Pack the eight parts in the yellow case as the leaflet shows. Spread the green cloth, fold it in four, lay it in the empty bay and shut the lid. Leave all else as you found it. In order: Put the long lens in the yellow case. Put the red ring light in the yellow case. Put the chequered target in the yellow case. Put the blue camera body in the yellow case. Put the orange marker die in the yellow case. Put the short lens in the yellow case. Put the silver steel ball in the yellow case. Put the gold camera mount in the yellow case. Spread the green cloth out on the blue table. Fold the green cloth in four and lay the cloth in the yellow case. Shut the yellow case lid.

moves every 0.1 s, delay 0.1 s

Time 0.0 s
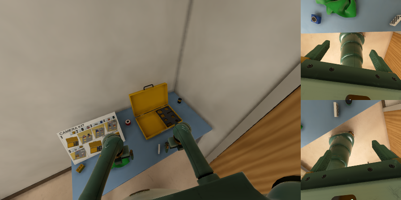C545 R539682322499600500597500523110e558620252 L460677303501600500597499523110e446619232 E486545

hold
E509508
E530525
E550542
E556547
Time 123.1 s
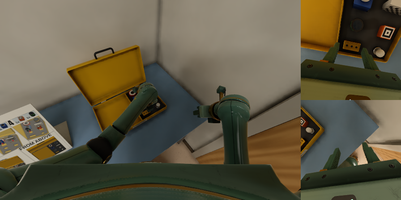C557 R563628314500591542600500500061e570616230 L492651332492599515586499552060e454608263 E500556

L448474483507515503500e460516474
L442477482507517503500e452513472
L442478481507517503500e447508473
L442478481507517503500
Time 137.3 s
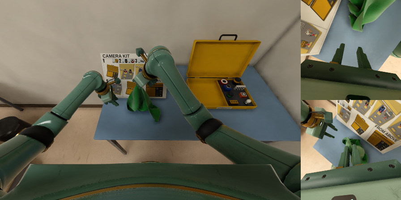C557 R486605343460585535565500576009e551598281 L450648343525597506525500403034e407596273 E500556

hold
hold
hold
hold
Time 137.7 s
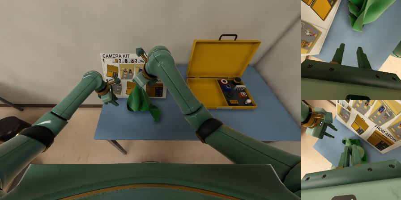C557 R486605343460585535565500576009e551598281 L450648343525597506525500403034e407596273 E500556

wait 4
R500489499 L500502495501501498509
R500480499 L500504490501501495516
R500476500 L500506487501500494500
R500479500 L500505489502500495500
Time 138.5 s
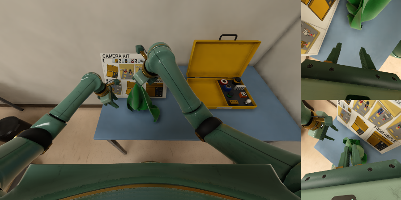C557 R486601343460585535565500576009e550597282 L450649341528596507524500403050e405597270 E500556

R501487500 L500503493501500497500
hold
R500499500500500501500
hold
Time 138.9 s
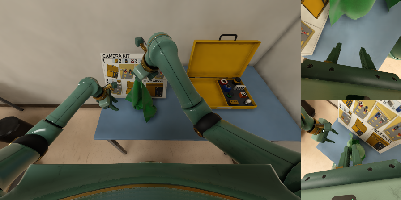C557 R486595343460585535565500576009e549594285 L450651338533594508524500403050e403598266 E500556

R500499499
hold
hold
hold
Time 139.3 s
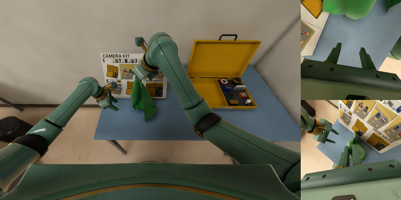C557 R486595343460585535565500576009e549594285 L450651338533594508524500403050e403598267 E500556

hold
hold
hold
hold
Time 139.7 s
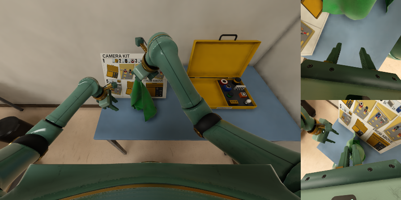C557 R486595343460585535565500576009e549594285 L450651338533594508524500403050e403598267 E500556

hold
hold
hold
hold
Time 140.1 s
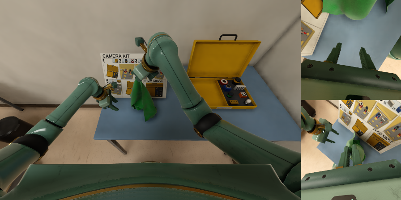C557 R486595343460585535565500576009e549594285 L450651338533594508524500403050e403598267 E500556

L510501495502498497500
L520503489503495494500
L531506482504492491500
L539507478505490489500e511519467
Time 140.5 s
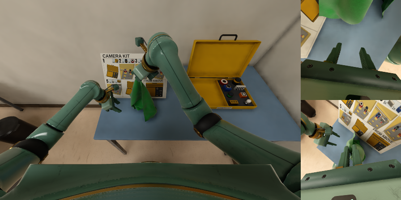C557 R486595343460585535565500576009e549594285 L456652335538592513529501404050e404600263 E500556

L545508475506489487500e516522461
L547508474507488485496e519521457
L545507475507488486500e521518458
L540506478506490488486e522514462
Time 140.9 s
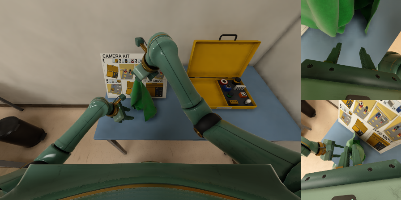C557 R486595343460585535565500576009e549594285 L477655324553580530547502412050e412611244 E500556

L531505483505492490500
L522503488503494493500
L511501493502497496500
hold
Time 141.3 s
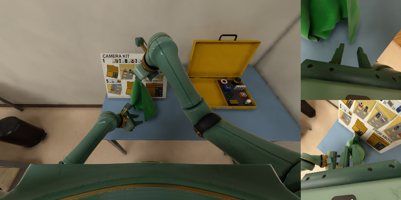C557 R486595343460585535565500576009e549594285 L486657318558572538555500417036e418614234 E500556

hold
L500500500
hold
hold
L506507503
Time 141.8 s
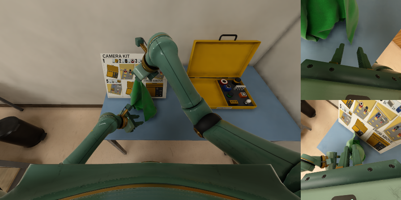C557 R486595343460585535565500576009e549594285 L486657318558572539555500417036e418613234 E500556

L512514506499499500500
L515518508
L515518508500499500496
L513517507
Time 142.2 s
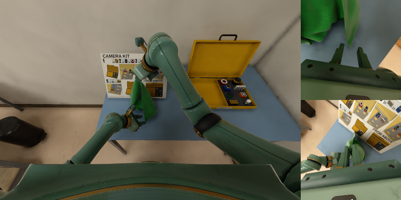C557 R486595343460585535565500576009e549594285 L492664321558572539556500417036e424615238 E500556

L511514506500499500500
L507508504
hold
hold
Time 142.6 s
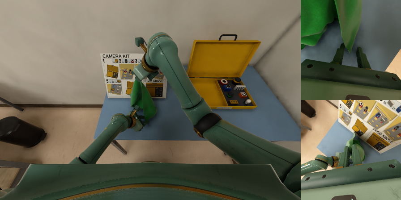C557 R486595343460585535565500576009e549594285 L495668323558572539556499417032e428615240 E500556

L499499499500500500493
hold
L500500500500500500493
hold
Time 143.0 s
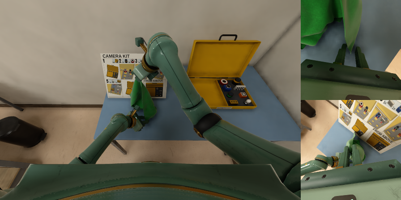C557 R486595343460585535565500576009e549594285 L495668323558572539556499417018e428615240 E500556

L500500500500500500493
hold
L500499500500500500496
hold
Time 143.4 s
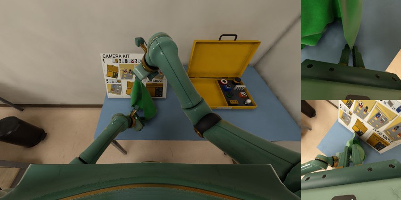C557 R486595343460585535565500576009e549594285 L495668323558572539556499417004e428615240 E500556

L500500499500500500497
L500500499
hold
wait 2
R507499493496502502500 L495488496499502502504
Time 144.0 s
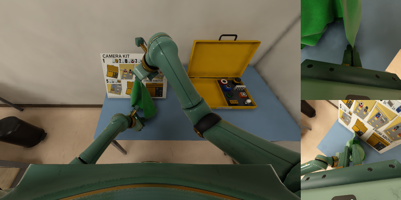C557 R486595343460585535565500576009e549594285 L495668323558572539556499417002e428615240 E500556

R515498485492505504500 L489475492497505504500
R522497479488508505500 L483463488496507506500e481496502
R525496476485510506500e526503500 L479455486495509507500e476494507
R528496473483511507500e546495508 L477450484494510508500e473491514
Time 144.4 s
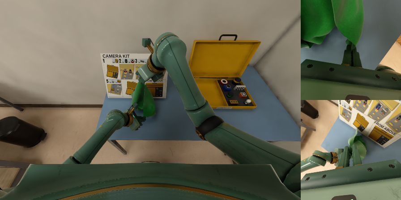C557 R493594336457586528571514569009e555597283 L490656319555577532551500414002e420614240 E500556

R531495470482511507500e559489510 L477449484493511508500
R532495468481512506500e558486506 L478449483493511508500
R532494468480513505500e551486501 L479448483493512509500
R531493469480514504500e547485498 L481450483492512509500
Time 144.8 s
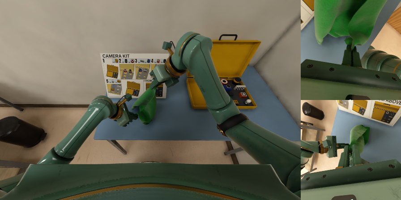C557 R504592325453587516579533552009e573594285 L481638313550584519539498408002e410609247 E500556

R530493470480514502500e544484496 L484452483492512509500
R529493471480514500500 L486452484493512510500
R529492472481515499500 L487451484493512510500
R528491471481515498500 L487451483492512510500
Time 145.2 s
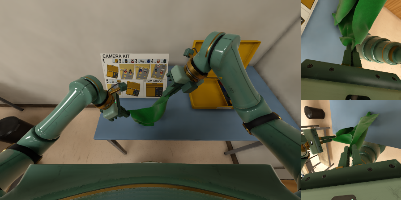C557 R518589312452587501586547519009e596585283 L473615306538592502522493403002e397592269 E500556

R527491471481515497500e536478492 L487451483491512510500
R526491473481514497500e531479490 L487451483492512511500
R524491475482513497500e529479489 L487453484492512510500
R520492479485511497500e524481490 L489460486493510508500
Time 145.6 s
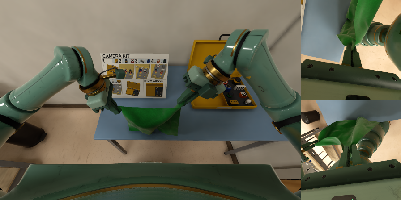C557 R528586302453588489588546491009e607578280 L468597299525596489509486401002e392574283 E500556

R515494483488509497500e518485491 L493469489495508506500
R509496490493505498500e510491495 L496482494497505504500
hold
hold
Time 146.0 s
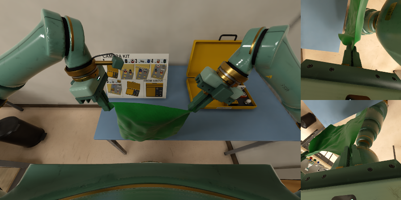C556 R534584295455587481588540473009e615572276 L465584295514597480499480402002e392558291 E500556

hold
hold
hold
hold
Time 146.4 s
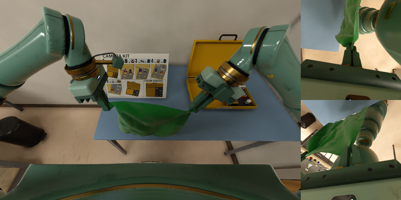C557 R534583295455587480588539472009e615572276 L465584295513597480499480402002e392558291 E500556

R501500500
L500499499
hold
hold
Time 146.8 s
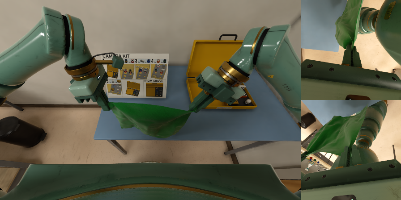C557 R535584295455587480588539473009e615572276 L465584295513597480499480402002e392558291 E500556

hold
hold
hold
hold
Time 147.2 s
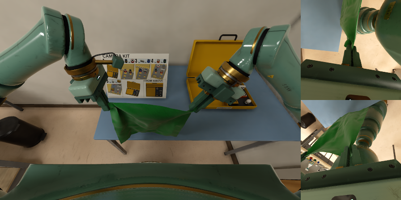C557 R535584295455587480588539472009e615572276 L465584295513597480499480402002e392558291 E500556

hold
hold
hold
hold
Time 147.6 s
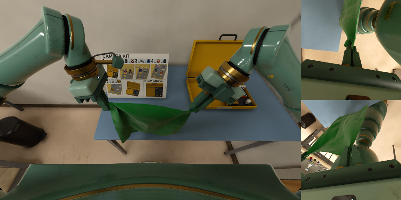C557 R535584295455587480588539473009e615572276 L465584295513597480499480402002e392558291 E500556

hold
hold
R500504488496501500500 L499504488496500498500
R500509475492501500500 L499509476491500497500
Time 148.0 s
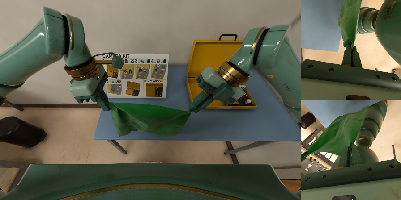C557 R535584295455587480588539473009e615572276 L465584295513597480499480402002e392558291 E500556

R500512467490502500500 L498512468489501496500
R500513467489502499500e506508484 L498514467489501496500
R500518471491502498500e503512484 L498520472491501496500
R500524477494501497500 L498525479495502496500
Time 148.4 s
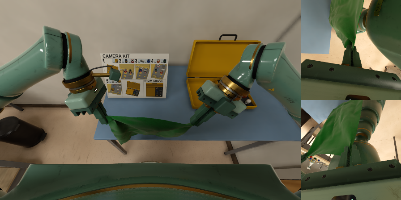C556 R535589283454584470587535465009e618574270 L464589283518592466497466406002e388564285 E500556

R501529486498501496500 L499529487499502497500
R501532494502502495500 L499531494503502497500
R501533500504502495500e495517487 L500532501505502498500
R500533506505502495504e492519489 L499532507507502499500
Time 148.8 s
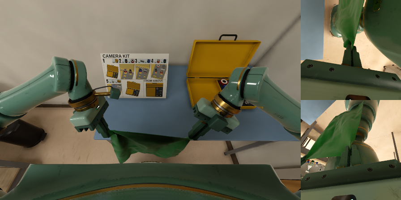C557 R535601276458585468588529461004e618580264 L464601277522590463492464407002e386574276 E500556

R500533518506503494500e489518493 L499533518509503500500
R500534529507505493504e486517497 L500534528510505500500
R501533538508506493500e484517500 L500534538511506501500
R501532543509506494500e482517503 L500532544512506502500
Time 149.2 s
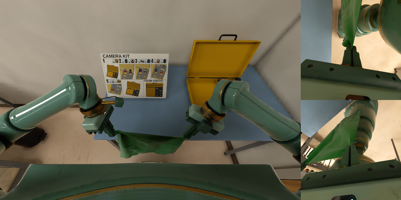C556 R535617285465591478588524459002e612589261 L464617286521594473486476404002e391587269 E500556

R501531546510506494500e479518504 L499531546513505502500
R501531546510506494500e477518504 L499531546513505502500
R501531546510507494500e475517504 L499531546513506502500
R501531546509507494500e474515504 L500530546513506503500
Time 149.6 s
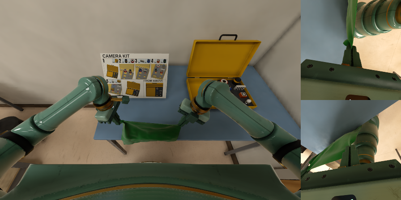C557 R535629302471595490587522455002e605595262 L464629303518597486480490403002e398594268 E500556

R501529545509507495500e475513504 L500528544513506503500
R501526542509506496500e476511505 L500526542513505503500
R501525540509506496500 L500526540513505502500
R500524539508507496500 L500525540512505503500
